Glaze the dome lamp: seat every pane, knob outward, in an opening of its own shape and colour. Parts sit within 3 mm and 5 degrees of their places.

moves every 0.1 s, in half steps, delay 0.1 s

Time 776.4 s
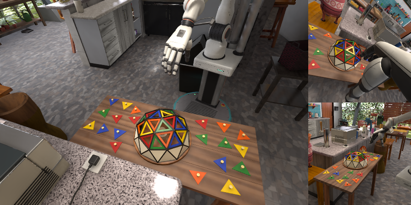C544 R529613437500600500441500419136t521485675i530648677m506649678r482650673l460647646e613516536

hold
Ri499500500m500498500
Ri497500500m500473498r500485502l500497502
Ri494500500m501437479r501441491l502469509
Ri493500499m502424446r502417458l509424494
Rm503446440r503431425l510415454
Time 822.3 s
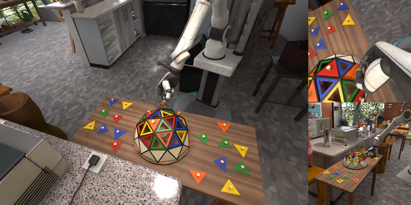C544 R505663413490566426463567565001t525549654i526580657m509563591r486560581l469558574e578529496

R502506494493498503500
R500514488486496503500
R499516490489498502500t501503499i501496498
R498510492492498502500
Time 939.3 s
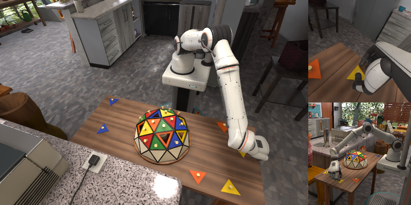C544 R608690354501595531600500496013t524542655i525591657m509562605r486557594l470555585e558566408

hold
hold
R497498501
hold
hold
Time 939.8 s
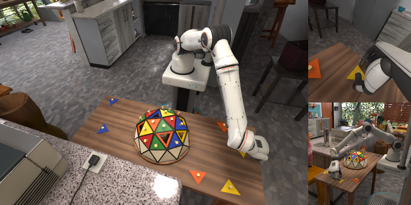C544 R608690353502595531600499496013t524542655i525591657m509562605r486557594l470555585e557566408

hold
R499508502
R497518501t500503500i500497500
R496518502t500505500i500495500
R498512503i500495500
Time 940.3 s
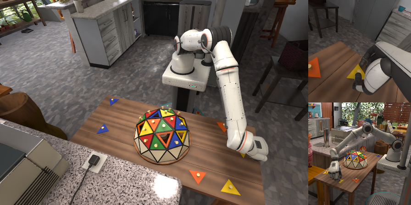C544 R608693353502595531600499496012t524543655i525591657m509562605r486557594l470555585e558567408

R499506502t501503500i501495500
Rt501502500i501495500
Rt500502500i500495500
Rt500503500i500495500
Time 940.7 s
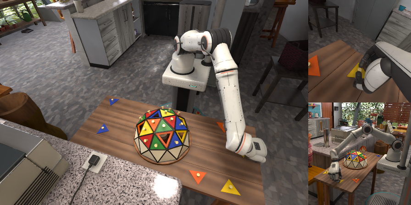C544 R608695353502595531600499496005t524547655i525585657m509562605r486557594l470555585e558568407

Rt500504500i501495500
Rt500500499i500499499
Rt500502498i500497498m500500498r500500498l500500498
Ri500497497m500500495r500500496l501500496
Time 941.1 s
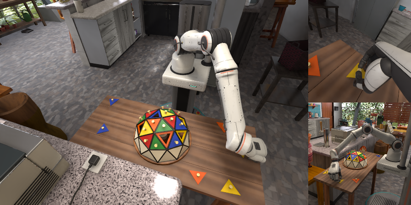C544 R608695353502595531600499496002t524549655i526581657m509562605r486557594l470555585e558568407

R499496502t501504498i501496498r500500496
R499486502m500500495r500500496l501501496
R498474503m500500496r500500496l501501496
R492454502500502500500t500504499m500500496r500500496
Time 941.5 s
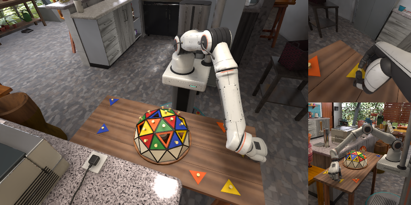C544 R608693353502595531600499496001t525549654i526580656m509562599r486557589l470556580e557568407

R481440500501506503500m500500496r500501496l500501497
R467436500501516510500m500500496r500501496l500501497
R456444502503526517500
R454452501502530518500m500501497r500501497l500501498
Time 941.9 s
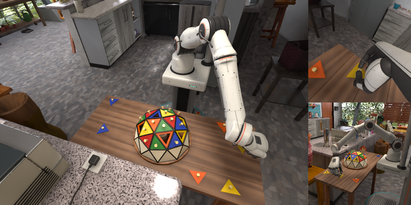C544 R604683353501595531599503490000t524550654i526580656m509562594r486558585l470557576e555558412

R455462499501532520500
R455468499500530522500r499502499
R455472499500530522500
R455472499498530521500
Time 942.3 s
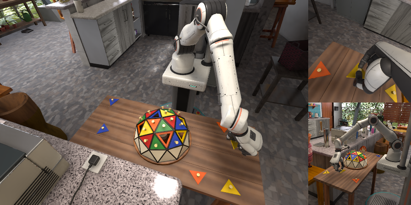C544 R592673353494594533591519464001t524550654i526580656m509563591r486559582l469558574e551547420

R452474500498530521500
R452476500497530522500
R451478499497530522500
R451478499497528522500
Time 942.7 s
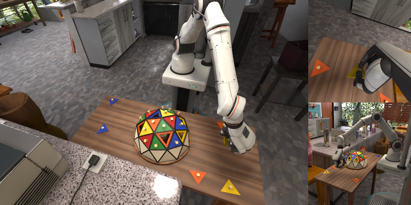C544 R581668352488593535576531443001t524550654i526580656m509563591r485559582l469558574e549539427

R450480500496528524500
R450480500495530523500
R450482500495528523500
R450484500494528524500
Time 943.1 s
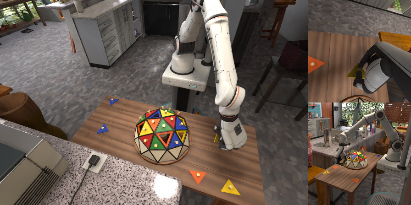C544 R571665352482592536558539428001t524550654i526580656m509563591r485559582l469558574e548533434

R450484500494528524500
R448484502494528524500
R448486502494528524500
R448490502494528524500
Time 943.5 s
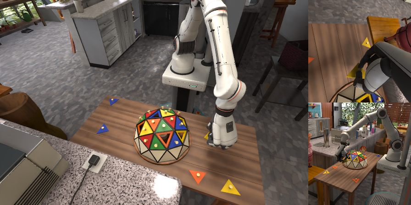C544 R558661352475589538530544415001t524550654i526580656m509563591r485559582l469558574e548530438

R447490504491526525500
R449492505491526525500
R448494506491526525500
R441498507490526527500
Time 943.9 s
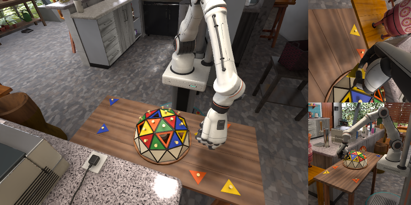C544 R547659353469587538503541409001t524550654i526580656m509563591r485559582l469558574e548528441

R437504512491526525500
R440514515494518520500
R447520518497510512500
R468514515500504507500
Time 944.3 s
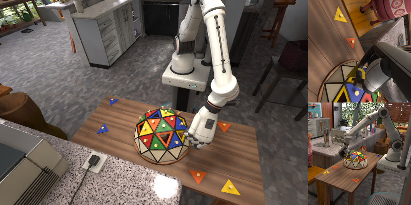C544 R533661355463584539482535408001t524550654i526580656m509563591r485559582l469558574e548528441

R488502507499500504500
hold
hold
R491506506502498504500
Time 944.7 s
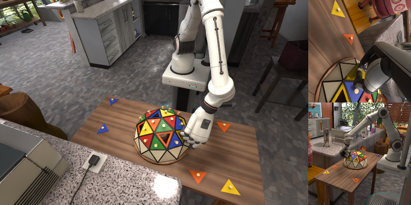C544 R531662356462584539480534408001t524550654i526580656m509563591r485559582l469558574e547528441

R483514511503498507500
R482516512
R485512512501498503500
R489508510501498503500
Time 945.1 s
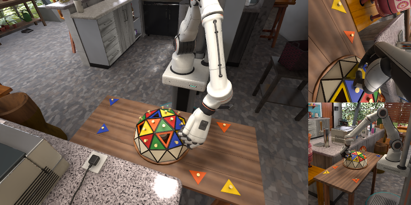C544 R528665358459582540480535408001t524550654i526580656m509563591r485559582l469558574e547529440

R493506507
R494506506
R492504504
hold
